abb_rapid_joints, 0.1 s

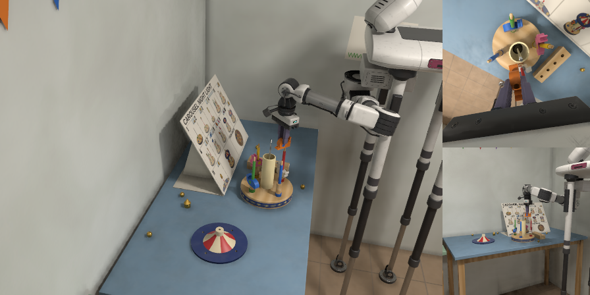R joints -107 99 75 122 73 97 -63, 518 274 1066, 0 -1 -100, 71 -70 1, 19. Torso joints 682. Base. Camera 436 1800 1912, 18 -84 -51, -97 -23 3
MoveAbsJ [-107.3,99.4,74.7,121.9,73.3,97.3,-62.6], vmax, fine, tool0;
g_MoveTo 19.0;
Set_torso [682.4];
Set_base [0.0,0.0,0.0];

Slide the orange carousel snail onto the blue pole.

MoveAbsJ [-107.4,99.1,75.6,120.0,74.6,97.3,-60.4], vmax, fine, tool0;
g_MoveTo 0.6;
Set_base [0.0,-0.1,0.0];
